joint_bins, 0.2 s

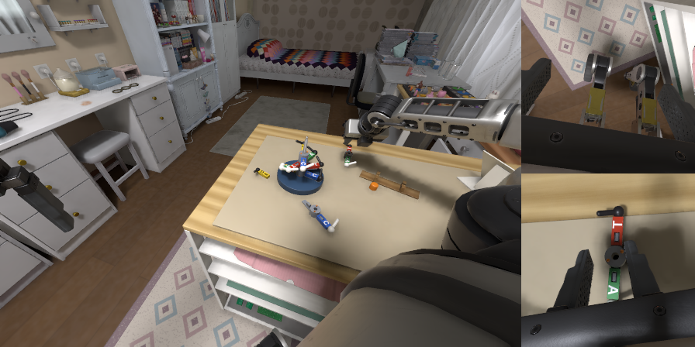R joints 72 98 -87 97 -123 50 59, 399 -637 85, 45 -44 -78, -69 -72 1, 33. L joints 111 42 -90 112 -71 97 -108, 378 142 228, 0 0 -100, 0 -100 0, 110. Torso joints 351. Base. Head -34 41. Camera 109 -48 442, 62 -43 -66, -57 -82 0

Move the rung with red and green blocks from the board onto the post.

127 127 127 124 125 123 129 77 128 128 128 128 128 128 128 255 128 128 128 128 128 128
